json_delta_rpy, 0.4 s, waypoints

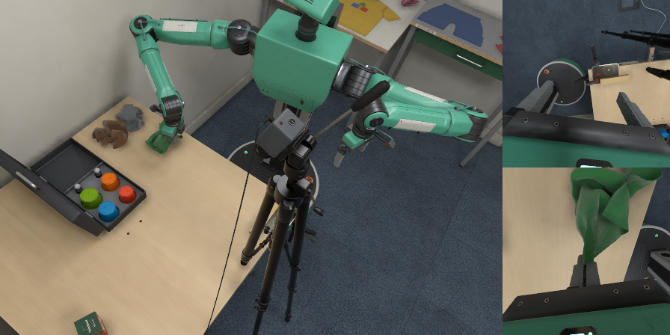R 428 -360 117, 0 0 -100, -99 -11 0, 2. L 409 318 441, -1 0 -100, 89 -46 0, 110. Base. Camera 1292 260 1418, -56 -17 -81, -43 90 11

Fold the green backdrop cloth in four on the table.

{"right": {"position": {"x": 12.3, "y": 16.5, "z": 56.2}, "rotation": {"roll": 0.0, "pitch": 0.0, "yaw": 15.9}, "grip": 0.00}, "left": {"position": {"x": 0.1, "y": 0.2, "z": 0.1}, "rotation": {"roll": 0.0, "pitch": 0.1, "yaw": 0.0}}, "base": {"forward": -0.2, "left": 0.1, "turn_left": 0.0}}
